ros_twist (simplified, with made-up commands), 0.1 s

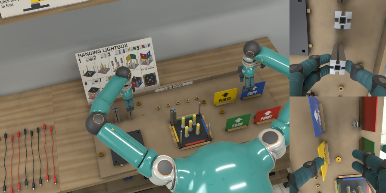R 459 -278 218, 0 0 -100, -100 3 0, 50, tips 0 -34 146, 12 33 147, -12 33 147. L 562 290 132, 0 0 -100, 100 2 0, 21, tips 0 19 145, 12 -19 146, -12 -19 146. Base. Camera -558 350 1549, 63 -8 -77, -22 -97 -8

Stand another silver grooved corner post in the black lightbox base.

right_twist: {linear: {x: 0.000, y: 0.000, z: 0.000}, angular: {x: 0.00, y: 0.00, z: 0.00}}
right_gripper: {position: 0.051}
right_thumb: {thumb_x: 0.000, thumb_y: 0.000, thumb_z: 0.000}
right_index: {index_x: 0.000, index_y: 0.000, index_z: 0.000}
right_middle: {middle_x: 0.000, middle_y: 0.000, middle_z: 0.000}
left_twist: {linear: {x: -0.156, y: -0.146, z: 0.110}, angular: {x: 0.00, y: 0.00, z: 0.00}}
left_gripper: {position: 0.006}
left_thumb: {thumb_x: 0.000, thumb_y: 0.000, thumb_z: 0.000}
left_index: {index_x: 0.000, index_y: 0.000, index_z: 0.000}
left_middle: {middle_x: 0.000, middle_y: 0.010, middle_z: 0.001}
cmd_vel: {linear: {x: 0.000, y: 0.000}, angular: {z: 0.00}}
